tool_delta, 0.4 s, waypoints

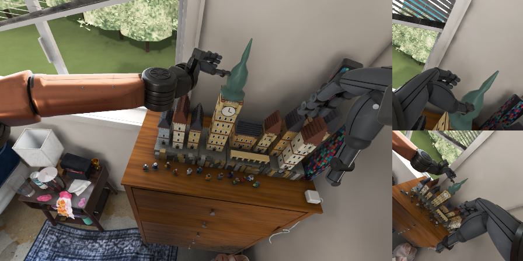R 168 159 140, 0 100 0, 9 0 100, 81, tips 13 -10 103, 18 89 104, 3 90 105, -11 90 102. L 110 278 473, 95 17 27, 28 0 -96, 56, tips 13 -5 105, 18 -73 106, 4 -74 106, -10 -74 102. Camera 701, 11 76 64, 99 -14 0

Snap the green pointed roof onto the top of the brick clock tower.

R500500500 L498501447500500500501t500500500i500500500m500500500r500499500
